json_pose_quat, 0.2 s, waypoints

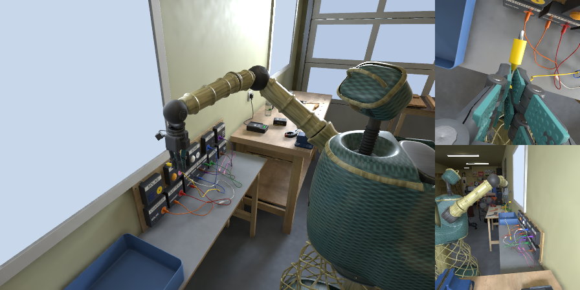R 723 120 412, 6 -2 -100, -19 -98 0, 5. Base. Camera 325 843 942, 27 -84 -48, -96 -29 -2
{"arm": {"position": [0.723, 0.120, 0.412], "rotation": [0.005, 0.995, -0.094, 0.032], "gripper": 0.005}, "base": [0.000, 0.000, 0.000]}

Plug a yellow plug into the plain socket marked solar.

{"arm": {"position": [0.734, 0.186, 0.322], "rotation": [0.003, 0.996, -0.083, 0.044], "gripper": 0.000}}
